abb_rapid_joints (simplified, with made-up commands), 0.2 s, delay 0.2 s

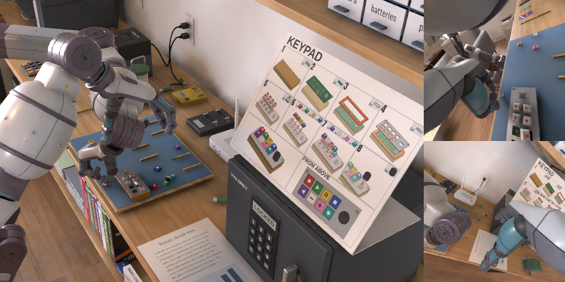R joints 12 78 68 122 88 -98 20, 498 -546 340, 0 0 -100, 100 0 0, 119, tips 21 -14 152, 30 130 154, 6 130 155. L joints 123 -21 -94 79 117 -110 -125, 435 -331 49, 0 0 -100, 65 -76 0, 0, tips 24 -46 133, 27 -71 135, 9 -55 93. Torso joints 278. Camera 243 -1536 1018, 34 75 -57, 92 -40 1
T_ROB_R: MoveAbsJ [11.8,77.8,68.2,121.6,88.4,-98.4,20.5], v10, fine, tool0;
T_ROB_R: g_MoveTo 119.0;
T_ROB_R: Set_thumb [21.3,-13.5,151.9];
T_ROB_R: Set_index [30.0,129.6,153.6];
T_ROB_R: Set_middle [5.7,130.2,154.5];
T_ROB_L: MoveAbsJ [122.8,-20.8,-93.7,78.6,117.0,-109.8,-125.0], v10, fine, tool0;
T_ROB_L: g_MoveTo 0.0;
T_ROB_L: Set_thumb [24.3,-45.7,133.5];
T_ROB_L: Set_index [27.3,-70.5,135.3];
T_ROB_L: Set_middle [9.0,-54.8,92.7];
Set_torso [278.0];

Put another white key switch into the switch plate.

T_ROB_L: MoveAbsJ [122.6,-20.0,-93.8,78.5,116.5,-110.1,-125.8], v40, fine, tool0;
T_ROB_L: Set_thumb [24.2,-45.8,133.5];
T_ROB_L: Set_index [26.9,-70.5,135.6];
T_ROB_L: Set_middle [8.9,-54.8,92.9];
